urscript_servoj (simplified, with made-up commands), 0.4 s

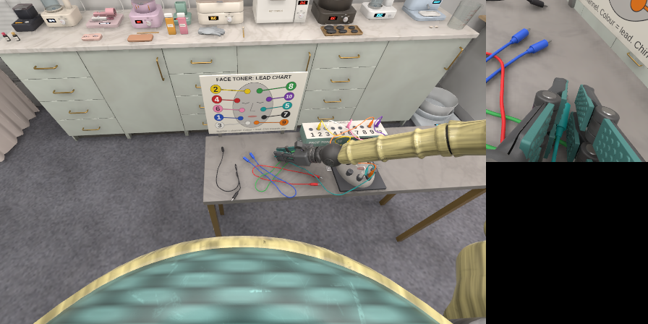R joints 90 49 46 102 77 -11 1, 747 -164 31, 45 71 -54, 84 -54 0, 12. Torso joints 790. Base. Camera 123 -1 810, 60 0 -80, 0 -100 0
servoj([1.5657, 0.8594, 0.7960, 1.7793, 1.3456, -0.1844, 0.0216])
rq_move(228)
set_torso([0.790])
set_base([0.000, 0.000, 0.0000])

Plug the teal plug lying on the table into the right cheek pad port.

servoj([1.5556, 0.8592, 0.8034, 1.7753, 1.3488, -0.1860, 0.0129])
rq_move(242)
set_base([0.000, 0.000, -0.0002])
